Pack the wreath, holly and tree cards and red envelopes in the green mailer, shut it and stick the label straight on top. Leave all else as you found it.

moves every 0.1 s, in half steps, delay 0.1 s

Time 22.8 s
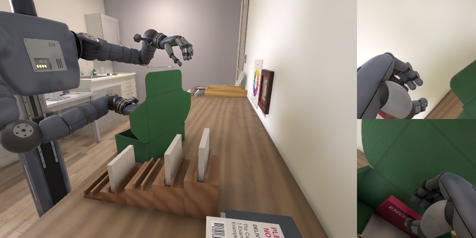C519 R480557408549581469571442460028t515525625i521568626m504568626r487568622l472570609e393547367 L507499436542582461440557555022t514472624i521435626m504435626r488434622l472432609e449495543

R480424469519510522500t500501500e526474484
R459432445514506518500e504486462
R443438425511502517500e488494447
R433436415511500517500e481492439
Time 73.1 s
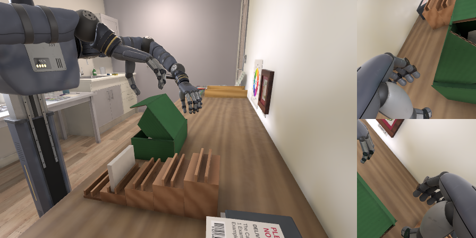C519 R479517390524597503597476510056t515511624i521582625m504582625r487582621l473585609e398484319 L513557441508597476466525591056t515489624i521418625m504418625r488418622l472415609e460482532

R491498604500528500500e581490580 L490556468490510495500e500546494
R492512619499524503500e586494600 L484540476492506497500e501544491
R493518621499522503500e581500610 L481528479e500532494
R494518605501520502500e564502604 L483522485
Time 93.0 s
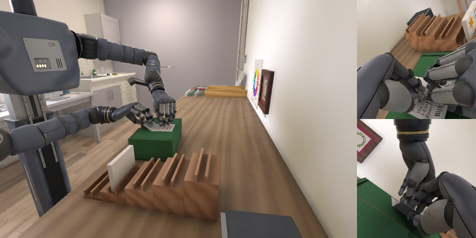C519 R473556416580558485558419496012t516533624i521560625m504560625r488559621l472560610e383547350 L484558413500595470448526581000t514459624i521449625m504451625r488449622l473447610e462498525

Rt499495500l501504500
Rm500501500r500501500
Rt499497500
hold
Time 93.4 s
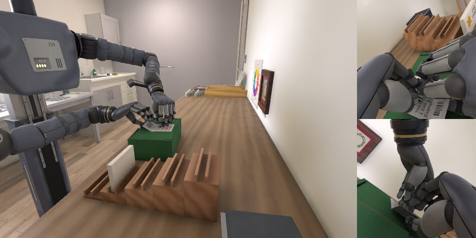C519 R472556416580558485558418496018t515529624i521562626m504562625r488562621l473565610e383547351 L484558413501595469448527581000t514458623i521449626m504451624r488449622l473447610e462499525

Rt499498501 L501518504
L501524502
L501532502
R494502500
R487502501 L501532504
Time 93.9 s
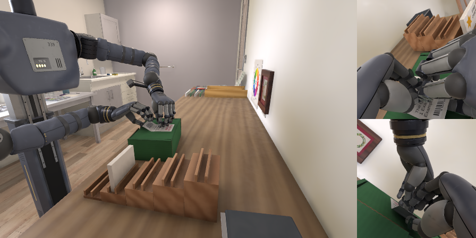C519 R472556416581557485558418496017t515530624i521562626m504562625r488563621l473565610e383547350 L484558413502595469449528581000t515458623i521449626m504451624r488449621l473447610e462499525

R479498502t499498501 L501532504
R472496505t499498501
R466490507
R472488505t500502500
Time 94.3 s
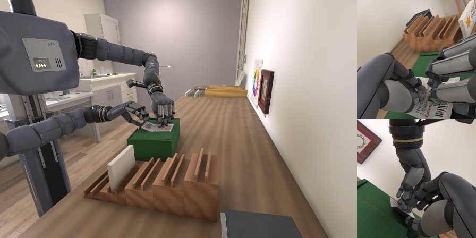C519 R466554417581557485558418496019t514528625i521562626m504562625r488563621l473565610e380548350 L483558413502595469449528581000t515457623i521448626m504452623r488450621l473447610e462499525

R486494503t501503499
hold
hold
hold
hold
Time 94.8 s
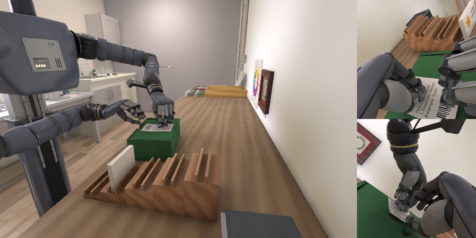C519 R463554417580558485558418496016t515532624i521562626m504562625r488563621l473565610e379549350 L483558413502595469449528581000t515457623i521448626m504452623r488450621l473447610e462500525

hold
R508504499
R510504498
hold
R506502500
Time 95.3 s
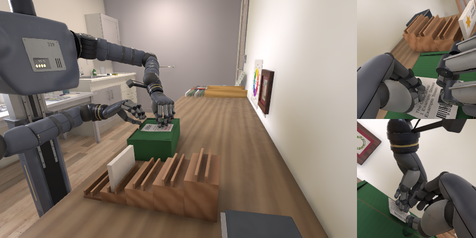C519 R464554417581557485558418496016t515532624i521562626m504562625r488563621l473565610e379549350 L483558413502595469449528581000t515457623i521448626m504452623r488450621l473447610e462500525

hold
hold
R501498480501502504500t500496500i500504500m500504500r500504500l500504500e500492483
R497492460505502507500t500488500i500512500m500512500r500511500l500510500 L504530505
R496484435507504508500r500511500l500510500 L504516505504496505500
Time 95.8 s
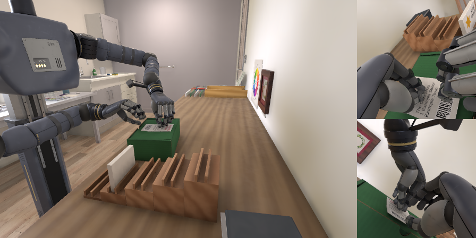C519 R463553413579559486559420495025t515527624i521567626m504567625r488567622l473570610e379547346 L483558413502595469449528581000t515457623i521448626m504452623r488450621l473447610e462500525

R498476417509508512500l500507499 L502502506504494505500
R516468414508508516500e490466442 L495490504e500488504
R536462422507506519500e512456448 L482480505499496503500e498488507
R550460431505506519500l500501500e525454458 L465482505
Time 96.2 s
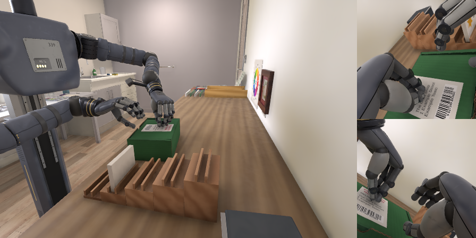C519 R467547396571569486567427487039t515520624i521574626m504574625r488574622l473576609e377541335 L482556413501595470446526580000t515458623i521449626m504451625r488449622l473447610e462498526

R553462439503504518500e529454469 L451494506
R547468454503504514500e526462477 L445500506
R533478468502502510500 L448502505
R517490483 L465512503
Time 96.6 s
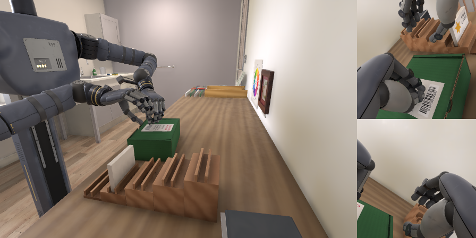C519 R476540385563576486574435483040t515519624i521574626m504574625r488574622l473577609e382533330 L471555415501595470445526580000t515458623i521449626m504451625r488449622l473447610e460500528

L482522503t501498500i500503499m500500501
L493526503m500500501
L497524503m500500499
L500502504t501501500i500499500m500495501r500496500l499496500
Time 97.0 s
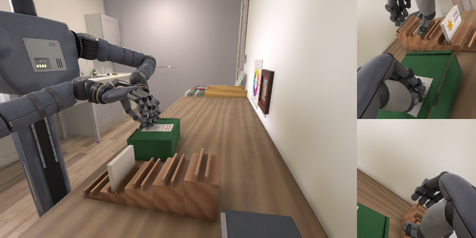C519 R476540385563576486575436483040t515519624i521574626m504574625r488574622l473577609e382532329 L469558415502595469446527580000t515458624i521449626m504450624r488449622l473447610e459503528

L502480506503500501500t500510500i500490500m500488501r500491500l499492500
L512452515504498499500t500515501i500486501m500484501r500488500l499485500
L519438531506494498500i500487500r500491499l500490500
L526442561509488495500t500507500m500493500r500492500l500492500
